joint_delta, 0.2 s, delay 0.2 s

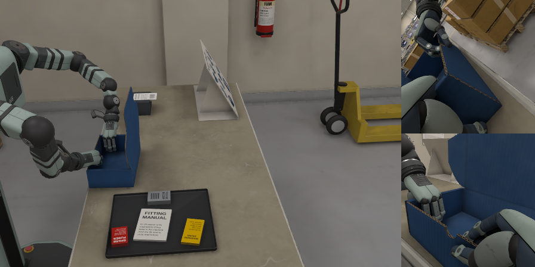R joints 91 33 20 119 -46 21 -56, 375 -28 59, -12 72 -68, 95 29 14, 0, tips 18 36 104, 16 48 105, 4 45 105, -11 40 101. L joints 60 49 97 98 47 -11 -138, 413 113 13, 1 -11 -99, 0 99 -11, 6, tips 13 -26 104, 17 -44 104, 3 -44 104, -11 -45 102. Torso joints 826. Base. Camera 747 -1431 975, 3 86 -50, 100 -4 -1

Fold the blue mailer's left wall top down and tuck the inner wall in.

R503499500497505499509512t498490500i500509500m501508500r500508500 L488490491475493495486494t500493498i500502499m500501500r501501499 T499 B500500500
